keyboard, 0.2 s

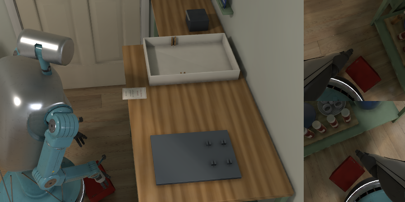R -287 1747 1096, -32 57 76, 44 80 -41, 30, tips 56 104 75, 27 144 96, 5 153 102. L -380 1747 1251, 51 57 -64, 16 -80 -58, 29, tips 55 -104 74, 27 -143 97, 4 -153 102. Base. Camera 2049, 1 73 68, 100 -1 0

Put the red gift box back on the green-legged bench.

R> d1 f12 L> f12
